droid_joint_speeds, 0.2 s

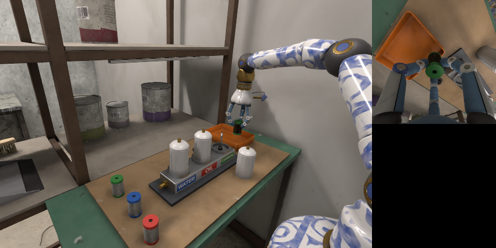R joints 59 50 52 69 -37 78 -116, 538 -297 139, 0 1 -100, -27 96 1, 29, tips 0 -20 147, 20 11 146, -21 12 146. Torso joints 473. Base. Camera 151 445 460, 64 -67 -38, -72 -70 3

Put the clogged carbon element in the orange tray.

[0.00, 0.00, 0.00, 0.00, 0.00, 0.00, 0.00, 0.90, 0.000, 0.000, 0.000, 0.000, 0.000, 0.000, 0.000, 0.000, 0.000, 0.000, 0.000, 0.000, 0.00]
